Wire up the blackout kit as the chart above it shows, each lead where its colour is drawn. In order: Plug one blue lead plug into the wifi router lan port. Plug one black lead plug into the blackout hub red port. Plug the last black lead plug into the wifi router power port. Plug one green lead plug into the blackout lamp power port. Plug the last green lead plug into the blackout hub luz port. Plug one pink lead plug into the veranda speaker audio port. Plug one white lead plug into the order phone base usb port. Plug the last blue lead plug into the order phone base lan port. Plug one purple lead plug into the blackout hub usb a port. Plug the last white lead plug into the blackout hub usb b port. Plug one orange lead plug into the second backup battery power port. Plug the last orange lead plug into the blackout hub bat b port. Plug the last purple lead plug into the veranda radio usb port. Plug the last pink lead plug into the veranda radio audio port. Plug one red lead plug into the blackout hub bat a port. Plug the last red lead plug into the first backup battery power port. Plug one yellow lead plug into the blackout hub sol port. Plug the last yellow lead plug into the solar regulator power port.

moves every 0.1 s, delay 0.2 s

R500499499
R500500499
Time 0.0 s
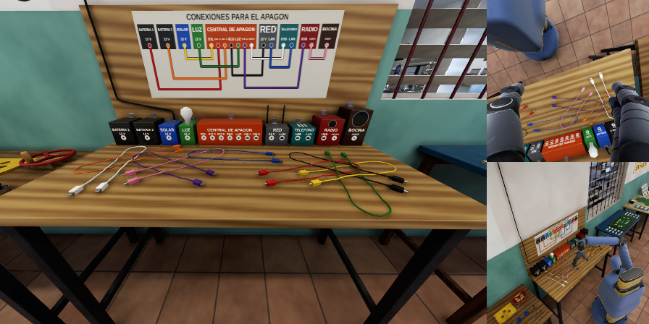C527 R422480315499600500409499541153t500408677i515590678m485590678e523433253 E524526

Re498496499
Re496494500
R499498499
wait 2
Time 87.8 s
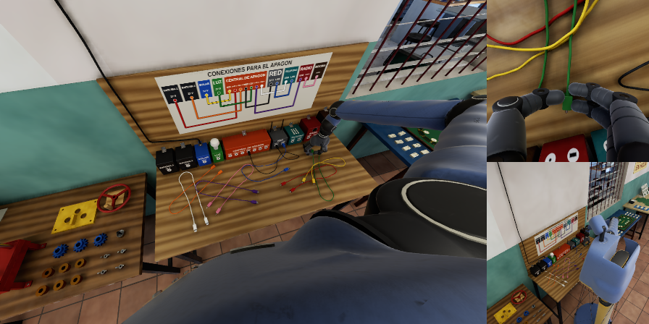C555 R614716423501600505401500512008t500483658i515510659m485516660e660575337 E480554

R489436496498499500500
R488435497497499500500e503482499
R488435497
R487434497498499500500
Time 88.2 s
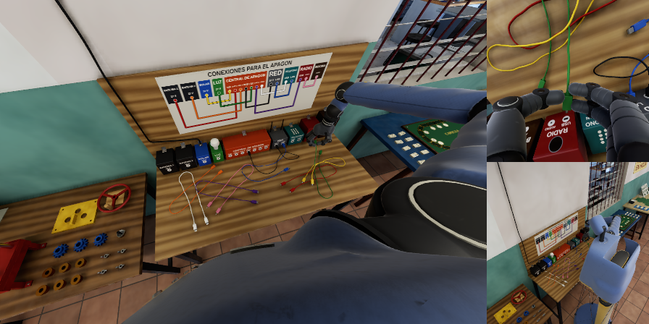C555 R609687423500600503401500511008t500483658i515510659m485516660e664566334 E480554

R487439495497499500500
R487455495
R487472496498499500500
R487482496e495496508
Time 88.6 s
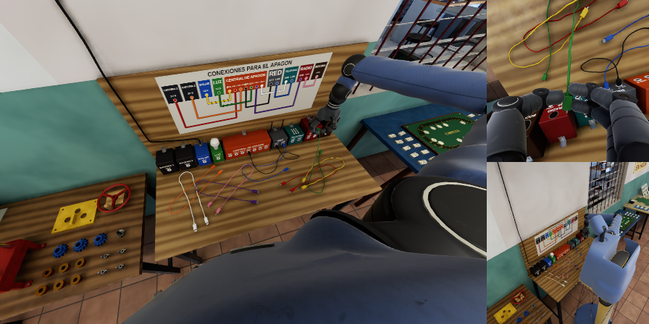C555 R605666421500600502400500510008t500483658i515510659m485516660e665561333 E480554

R486483496499499500500e496491507
R486483495e496488507
R486483494499499500500
R471487489499498500500
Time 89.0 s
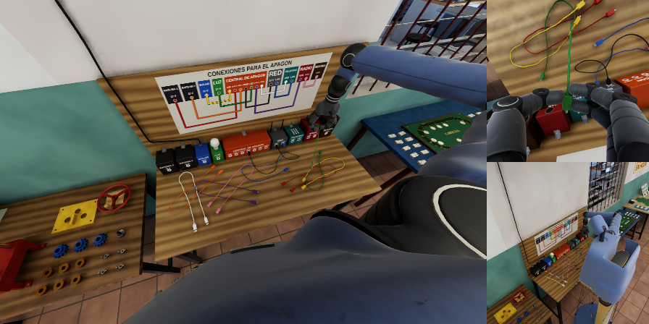C555 R599660420500600501400500509008t500483658i515510659m485516660e664558335 E480554

R451493484499496500500
R440498482500496499500e481491527
R437501481500496499500e477491528
R438502481500495500500
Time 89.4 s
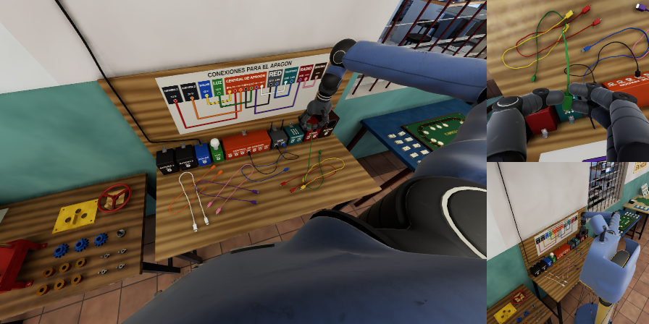C555 R581657415500600501400500504008t500483658i515510659m485516660e658556342 E480554

R439503480499495501500
R439503480499495501500
R439503480499496501500t500510495i500491496m500490496e468503531
R439503480500496501500
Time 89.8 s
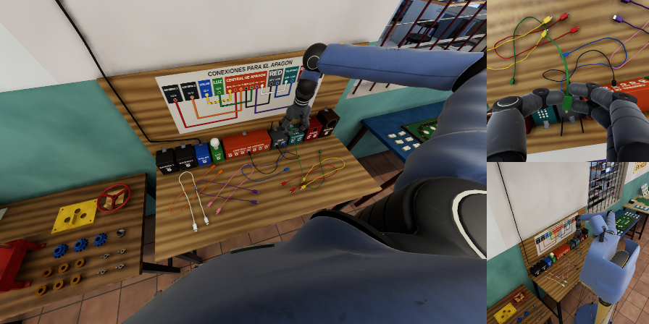C555 R552658406500600501400501496007t500483658i515510659m485516660e647555355 E480554

R440502480500495501500
R440503480499495500500
R439502481499496500500
R439505481500496500500
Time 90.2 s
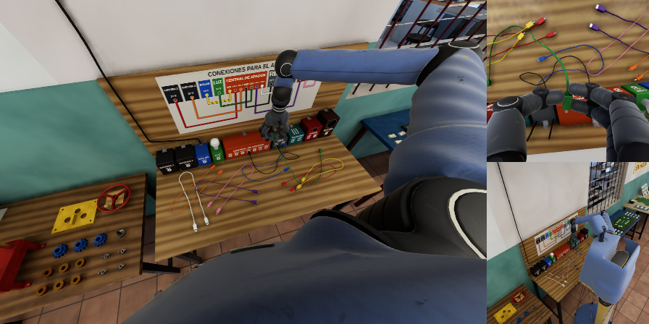C555 R529660399500600500400500490007t500483658i515510660m485516660e630557370 E480554

R440508482500496501500
R442516484500496501500
R445526486500496502500
R451536489500497502500
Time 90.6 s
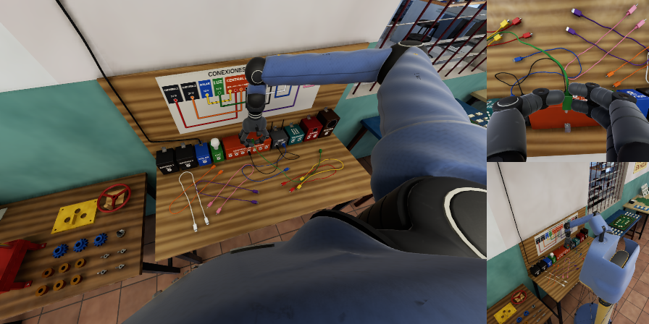C555 R504665392500600500401500484007t500483658i515510660m485516660e608562382 E480554

R457543492500497502500
R460547494501497503500
R461549494501498503500e455480515
R461549494501498503500e441453519
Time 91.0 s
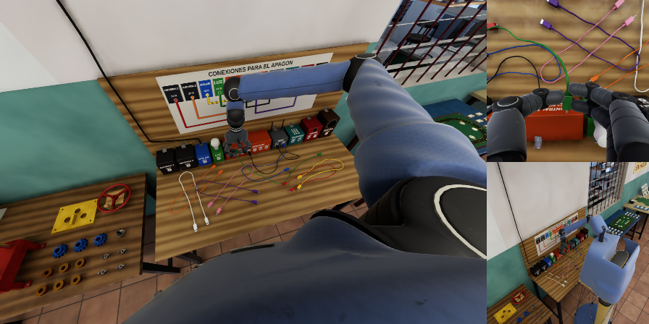C555 R485683389498600499402498480007t500483658i515510660m485516660e590574388 E480554

R458550497501498503500e444478514
R462549503500497503500e460518505
R468547511500497504500
R478535519501497504500e488533497
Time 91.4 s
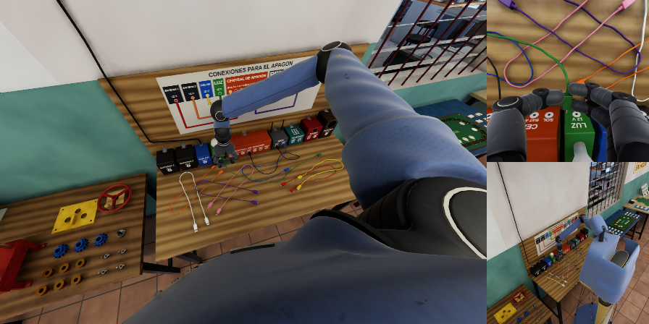C555 R468705388496600499403496476007t500483658i515509660m485516660e567568394 E480554

R488524521501498503500
R496512516501499503500
hold
R500499500
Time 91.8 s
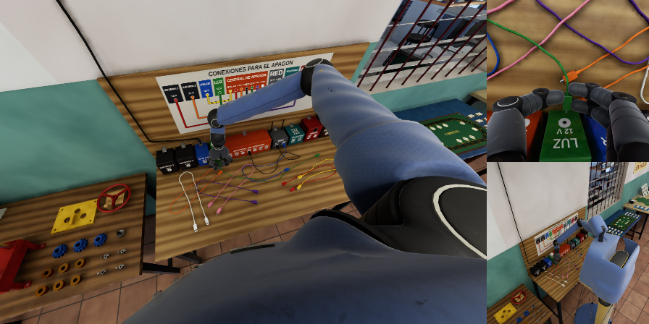C555 R461717396492600499404492473007t500483658i515509660m485516660e562578392 E480554

hold
hold
hold
hold
R501499499
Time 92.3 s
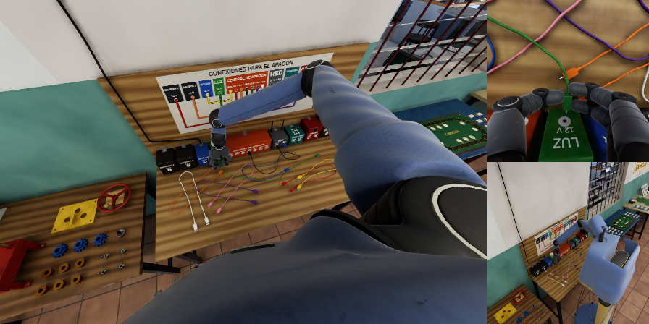C555 R461717396491600499404492473007t500483658i515509660m485516660e563578392 E480554

hold
hold
hold
R498499504499500502500
